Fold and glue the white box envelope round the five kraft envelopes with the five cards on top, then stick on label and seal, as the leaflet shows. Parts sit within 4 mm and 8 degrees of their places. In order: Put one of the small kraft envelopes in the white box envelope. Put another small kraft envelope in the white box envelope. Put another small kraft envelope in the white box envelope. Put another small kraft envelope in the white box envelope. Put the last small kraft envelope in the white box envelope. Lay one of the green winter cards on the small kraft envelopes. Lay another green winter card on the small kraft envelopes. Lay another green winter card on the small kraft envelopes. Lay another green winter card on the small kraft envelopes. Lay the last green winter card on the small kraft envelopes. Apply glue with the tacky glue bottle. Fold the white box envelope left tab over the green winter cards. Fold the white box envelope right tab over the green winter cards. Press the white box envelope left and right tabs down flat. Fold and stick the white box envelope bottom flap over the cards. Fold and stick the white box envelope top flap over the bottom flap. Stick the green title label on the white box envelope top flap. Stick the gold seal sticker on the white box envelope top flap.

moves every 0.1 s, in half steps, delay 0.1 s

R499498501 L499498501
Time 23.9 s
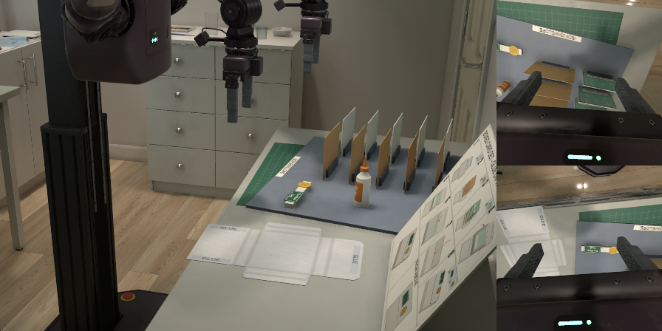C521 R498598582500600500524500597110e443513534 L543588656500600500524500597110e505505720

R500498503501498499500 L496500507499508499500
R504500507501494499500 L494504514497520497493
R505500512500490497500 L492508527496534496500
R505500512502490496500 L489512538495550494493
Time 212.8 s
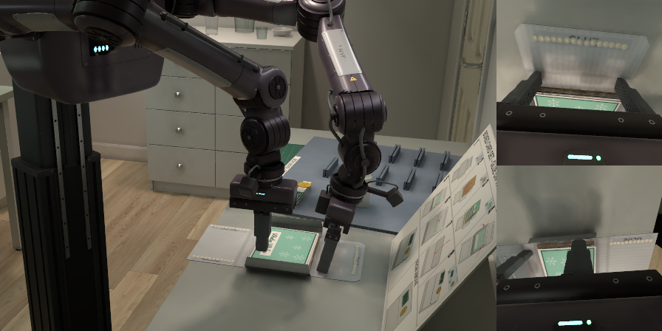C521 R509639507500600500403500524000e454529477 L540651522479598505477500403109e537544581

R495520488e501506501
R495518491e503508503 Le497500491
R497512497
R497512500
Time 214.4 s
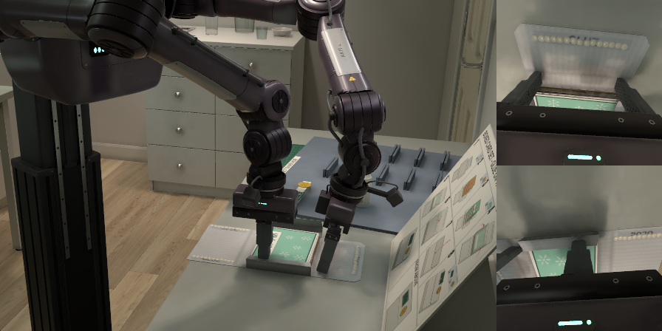C521 R510646513500600500403500524000e457534482 L540651522479598505477500403109e537543580

hold
hold
hold
R499500501496500484500 L496494501
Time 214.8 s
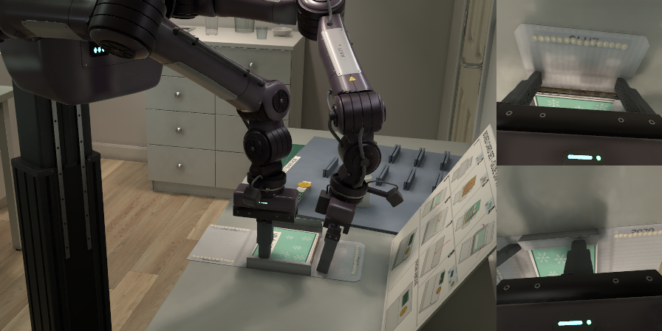C521 R510646514500600500403500524000e457534482 L540651522479598505477500403109e537543580

R499500501491500467500 L497482500
R499498501490500460500 L496462496
R496498501491500461500e484488477 L493448501
R496498501491500461500 L481454521
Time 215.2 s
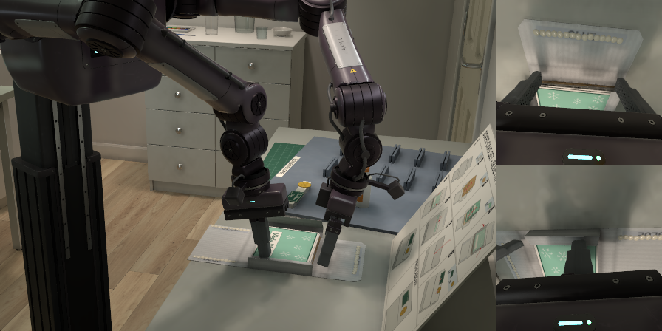C521 R511646514523597494406524523000e454533477 L540645522479598505477500403110e538541581

R496498501491500464500 L472468537500500503500
R496498501494500479500 L470482541501500504500
R497500500499500493500 L472492534501500504500
R497500500 L482498519
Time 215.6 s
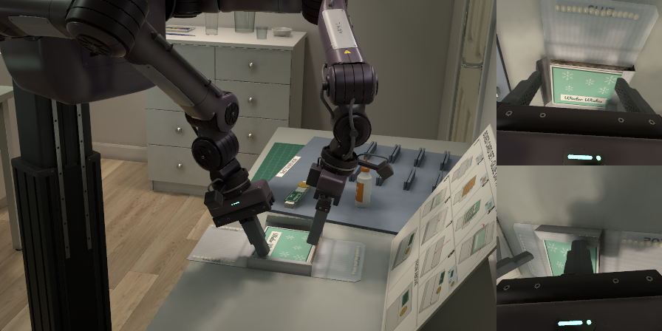C521 R511645514542590489413544521000e452532474 L535639529477597505477500403110e540537590

hold
hold
hold
hold
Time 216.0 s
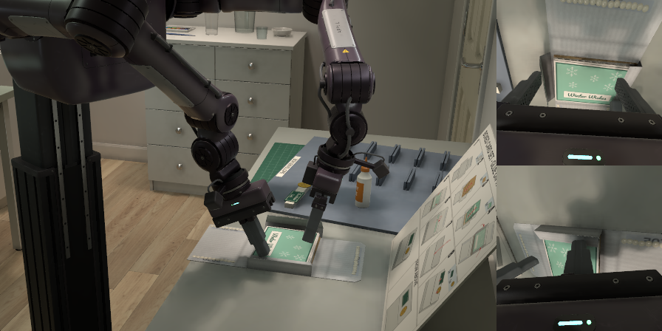C521 R511646514542590490413544521000e452532473 L534639531476597506477500403110e540537592

hold
R497500497 L497508500
R496500496 L497516497
R496500496 L497518497
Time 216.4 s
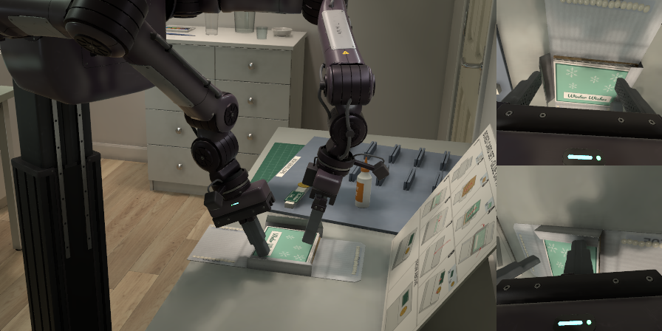C521 R511645514542590490413544521000e452532473 L533641531476597506477500403110e540538592

L497512500
L497506500
L496502498
L496500493
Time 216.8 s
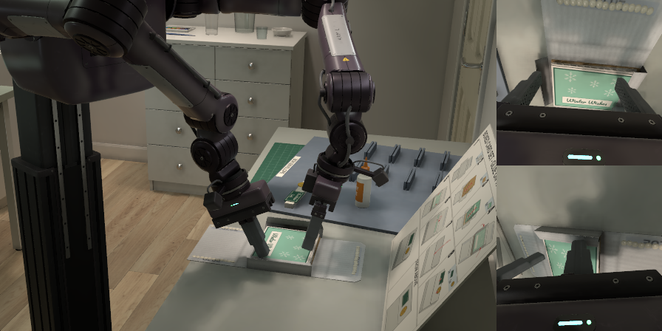C521 R511645514542590490413544521000e451532473 L533643530476597506477500403110e540539591

L495498491
L496498493
L496500496500502500500
R497500500 L496502493
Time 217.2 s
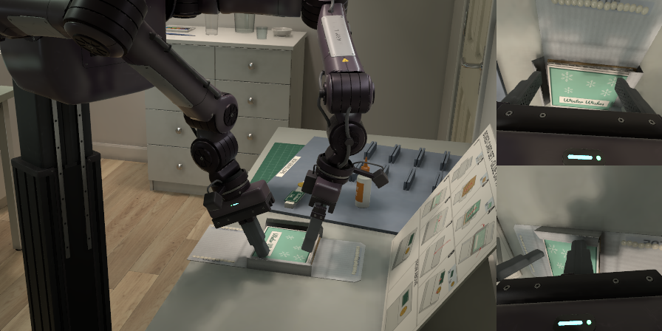C521 R510646514542590490413544521000e451532473 L533643529476597506477500403110e540539589

L493502487500500500500
L492504483
L492506483
L492504486
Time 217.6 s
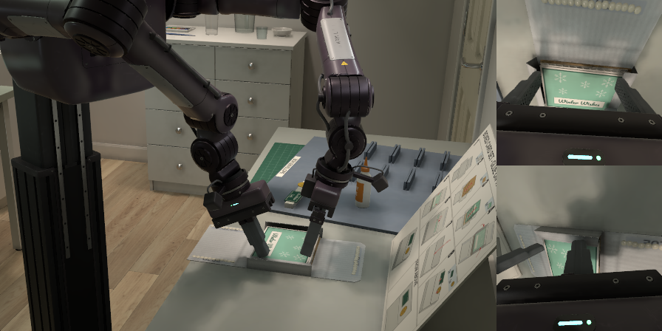C521 R510646514542590490413544521000e451532473 L532644526476597506476500403110e539540586

L495504488
L497506494
L497506500
L499508501
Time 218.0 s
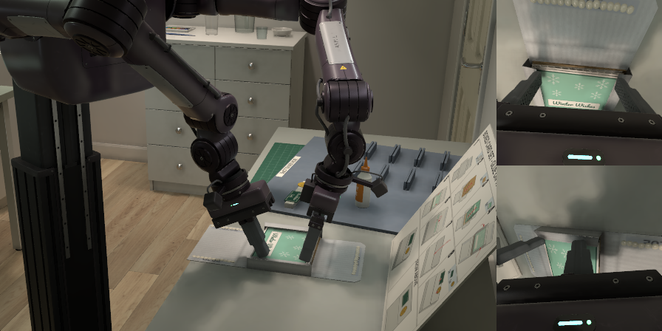C521 R510646514542590490413544521000e451532473 L532646524476597506476500403110e538541584

L497508500
L497510500
L499512501
L499512501
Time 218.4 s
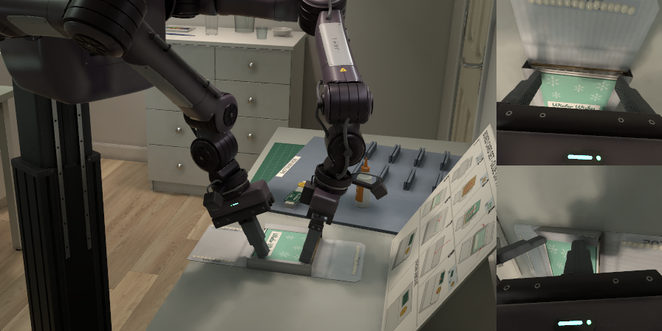C521 R510645514542590490413544521000e451532473 L532647524476597505476500403110e538542584

hold
hold
L496512498
L496512496
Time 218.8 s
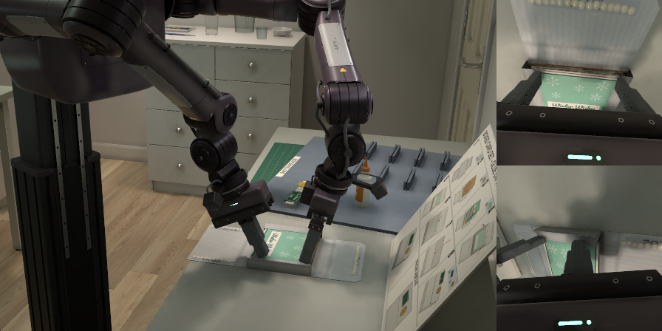C521 R510646514542590490413544521000e451532473 L532647524476597505476500403110e538542584

hold
hold
hold
hold
